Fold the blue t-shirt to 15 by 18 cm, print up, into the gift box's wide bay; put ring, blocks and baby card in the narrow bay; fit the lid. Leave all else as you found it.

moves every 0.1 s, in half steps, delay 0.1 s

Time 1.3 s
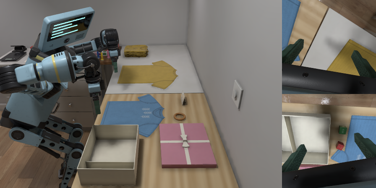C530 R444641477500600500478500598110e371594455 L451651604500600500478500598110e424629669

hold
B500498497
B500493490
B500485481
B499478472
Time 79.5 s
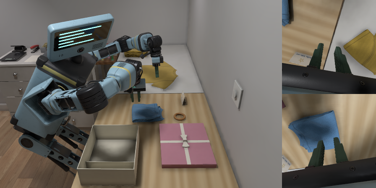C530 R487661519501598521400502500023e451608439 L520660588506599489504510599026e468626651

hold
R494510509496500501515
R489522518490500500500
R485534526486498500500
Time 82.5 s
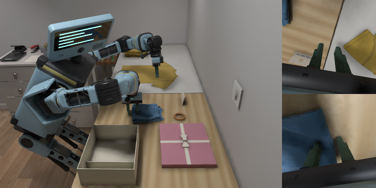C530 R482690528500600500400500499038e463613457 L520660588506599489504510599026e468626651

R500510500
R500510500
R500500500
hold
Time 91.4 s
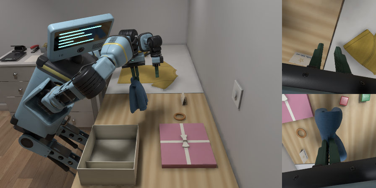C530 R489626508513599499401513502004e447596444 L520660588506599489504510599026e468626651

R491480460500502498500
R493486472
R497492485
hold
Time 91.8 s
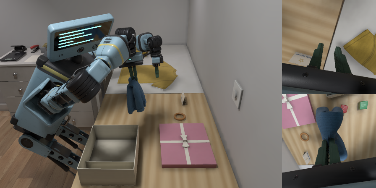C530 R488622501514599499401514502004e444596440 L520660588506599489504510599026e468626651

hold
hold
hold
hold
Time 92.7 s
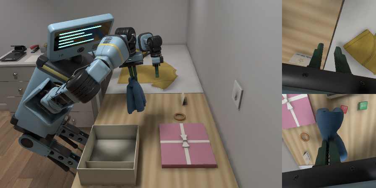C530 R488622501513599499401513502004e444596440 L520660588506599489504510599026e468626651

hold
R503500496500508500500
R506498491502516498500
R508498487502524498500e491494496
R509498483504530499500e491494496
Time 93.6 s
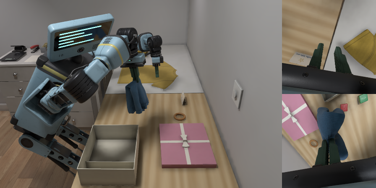C530 R491622496514599499408514536004e441595438 L520660588506599489504510599026e468626651

R509498481504534499500e495498495
R509498481504534499500
R509500481504534499500
R509500481504534499500e503514492
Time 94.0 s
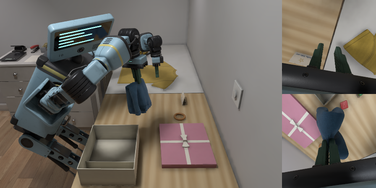C530 R493622492514599498420512558004e440595437 L520660588506599489504510599026e468626651

R509498483506534499500e505516493
R509500481506534501500
R509498481504534499500
R509498481504534499500
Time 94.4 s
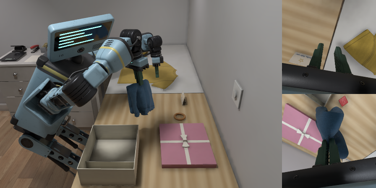C530 R495622488513599499437509577004e441597436 L520660588506599489504510599026e468626651

R507498483504534499500
R507500481504534499500
R509500481504534499500
R509500481504532499500e492496497
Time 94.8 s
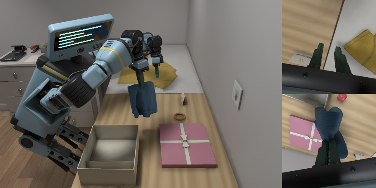C530 R497621484514599499459507591004e440598434 L520660589506599489504510599026e468626651

R507500481504532499500e492494497
R507498481506534499500e493498495
R507498481506534499500e495500495
R507500481504534499500
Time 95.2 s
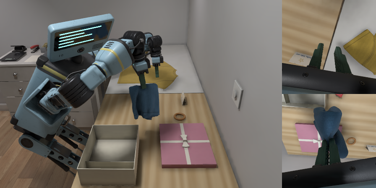C530 R499621480514599499483503599004e438597433 L520660588506599489504510599026e468626651

R507500481504534499500
R509500481506534499500e505514493
R509502481506534499500
R507504481504534499500
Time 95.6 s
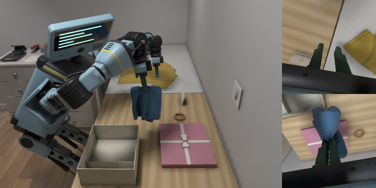C530 R501621476514599500509499600004e438599432 L520660588506599489504510599026e468626651

R507504481504534499500
R507502481504534499500
R507504481504534499500
R507504481506534499500
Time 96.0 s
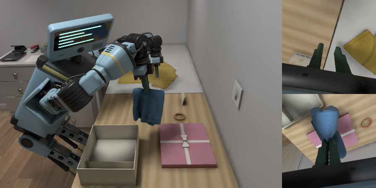C530 R502622472515599499534496594004e438600431 L520660588506599489504510599026e468626651

R507506481506534499500
R507506481504532499500
R507508481504532499500
R507508481506534499500e491500494
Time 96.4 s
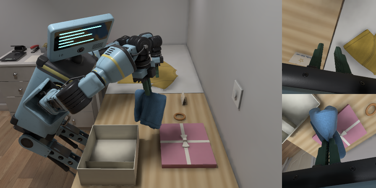C530 R504623468515599499556492582004e437601429 L520660588506599489504510599026e468626651

R505508481506534499500
R505506481505534497500
R507508481505534497500
R507510481504534499500e505518493
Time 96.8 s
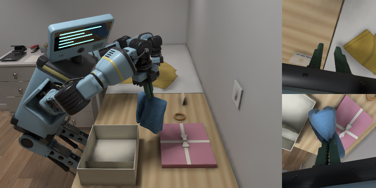C530 R505625463516599500575488565004e435602428 L520660589506599489504510599026e468626651

R507510481506534499500
R508510479506534499500
R505508481504534499500
R505510481504534499500
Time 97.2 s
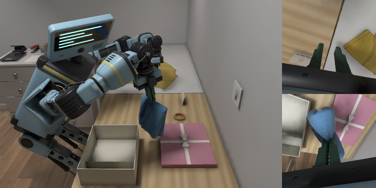C530 R507627459517599500589485543004e436605426 L520660588506599489504510599026e468626651

R507510481504534499500
R507510481504532499500
R505508485504526499500
R502506488504518499500
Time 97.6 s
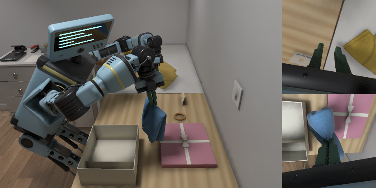C530 R508629455517599499597483520004e435606425 L520660588506599489504510599026e468626651

hold
hold
hold
hold
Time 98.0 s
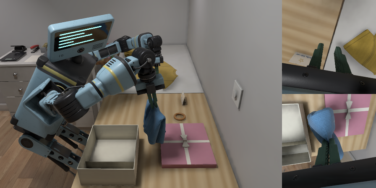C530 R509630454517598499598483514004e435606425 L520660588506599489504510599026e468626651

hold
hold
hold
hold
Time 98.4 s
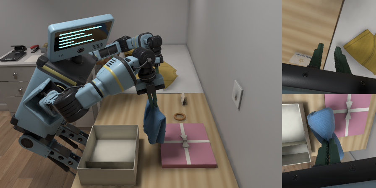C530 R509630454517598499598483514004e435606425 L520660588506599489504510599026e468626651

hold
hold
hold
hold
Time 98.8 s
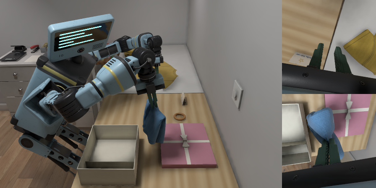C530 R509630454517598499597483514004e435606425 L520660588506599489504510599026e468626651

hold
hold
hold
R501510496500508500500
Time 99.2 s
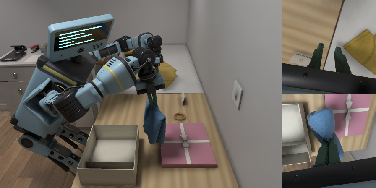C530 R509630454517598499597483514004e435606425 L520660588506599489504510599026e468626651

R501522494502514498500
R500532490505518497500
R496536489505520497500
R494536491503518496500
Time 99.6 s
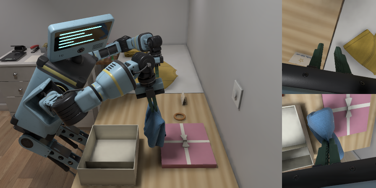C530 R508636452519598499598481501004e433610422 L520660588506599489504510599026e468626651

R493532495503512496500
R489526496501506494500
R482522497501502494500
R476520500501500494500
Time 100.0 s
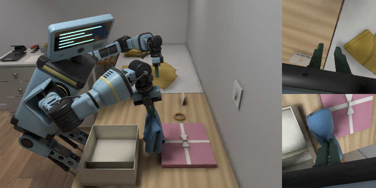C530 R506642451523597499597477495004e429614418 L520660588506599489504510599026e468626651

R471518503501500494500e478528478
R467516502499500494500e478534478
R463514502499500494500
R459514503
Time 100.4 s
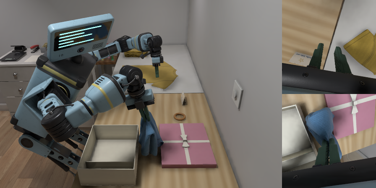C530 R499646452527596499596473496004e423620413 L520660588506599489504510599026e468626651

R459512503501500496500
R461514503501500494500
R463516502
R465518502498500498500
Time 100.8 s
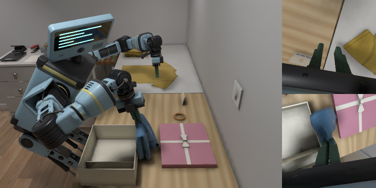C530 R490649452531595499595469495004e416623409 L520660588506599489504510599026e468626651

R467518502498500498500
R467518502500500498500
R465518500500500498500
R467520500500500498500
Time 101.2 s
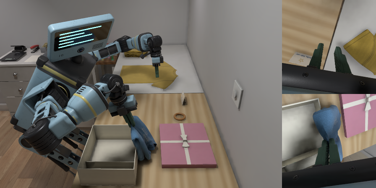C530 R483653452533595498594467496004e410627406 L520660588506599489504510599026e468626651

R467520502500500498500
R467520502
R467520502
R467520502
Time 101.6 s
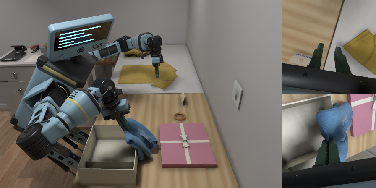C530 R476658453534594498594466496004e403630405 L520660588506599489504510599026e468626651

R467520502
R467520502502500502500
R465522502501500504500
R465522502501500508500
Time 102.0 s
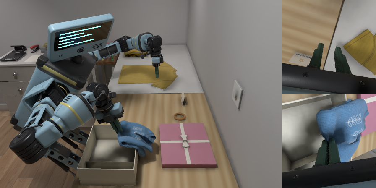C530 R469662453532595499594467496004e397633404 L520660588506599489504510599026e468626651

R467522500501500508500
R476516500501500506500
R482512501499500504500
R490506500499500504500
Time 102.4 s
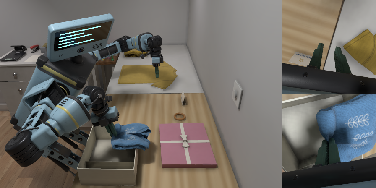C530 R463666453528596499596472496004e394635403 L520660588506599489504510599026e468626651

hold
R500500500
hold
hold
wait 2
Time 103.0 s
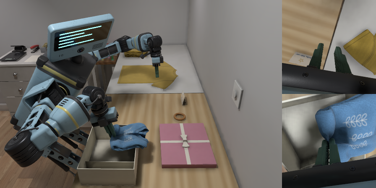C530 R463666453527596499596473496004e394635403 L520660588506599489504510599026e468626651

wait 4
R494504501500504500500
R486508501502506502500
R477512502503508507500
R471516501503508509500
R469518501503508509500
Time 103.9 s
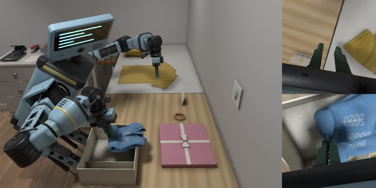C530 R459668454524597499597476491004e392636403 L520660588506599489504510599026e468626651

R471520503503506509500
R471520503502504511500
R471520501502502513500
R471522501500500512500
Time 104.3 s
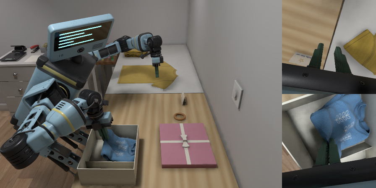C530 R453672454517599499598483487004e389638403 L520660588506599489504510599026e468626651

R471524501500500512500
R475524502501500514500
R479526502501500514500
R484528501500500514500
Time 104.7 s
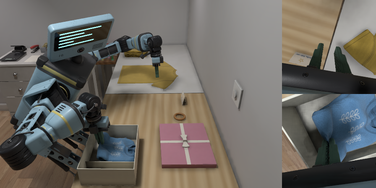C530 R447678454507600500599493487004e388638403 L520660588506599489504510599026e468626651

R486528500500500514500
R492524501500500512500
R494518501501500508500
hold
